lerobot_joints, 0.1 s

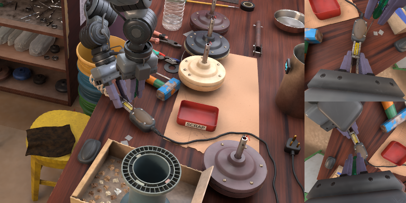R joints 104 -8 -128 81 -53 20 -129, 477 49 109, 0 0 -100, 77 63 -1, 13. L joints 63 49 -111 118 -9 -43 -95, 432 100 21, 54 -36 -77, -56 -83 0, 25. Torso joints 488. Camera 642 -720 782, -11 74 -66, 97 23 9
{"right_j1.pos": 104.2, "right_j2.pos": -7.8, "right_j3.pos": -127.5, "right_j4.pos": 81.0, "right_j5.pos": -52.9, "right_j6.pos": 19.9, "right_j7.pos": -128.7, "right_grip.pos": 13, "left_j1.pos": 63.0, "left_j2.pos": 48.8, "left_j3.pos": -110.7, "left_j4.pos": 117.5, "left_j5.pos": -8.5, "left_j6.pos": -43.3, "left_j7.pos": -94.5, "left_grip.pos": 27, "t1.pos": 487.5}

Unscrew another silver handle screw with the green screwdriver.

{"right_j1.pos": 104.1, "right_j2.pos": -7.9, "right_j3.pos": -127.9, "right_j4.pos": 81.2, "right_j5.pos": -52.4, "right_j6.pos": 19.4, "right_j7.pos": -129.5, "right_grip.pos": 0, "left_j1.pos": 63.1, "left_j2.pos": 48.9, "left_j3.pos": -110.6, "left_j4.pos": 117.6, "left_j5.pos": -8.8, "left_j6.pos": -43.1, "left_j7.pos": -94.5, "left_grip.pos": 0, "t1.pos": 487.2}
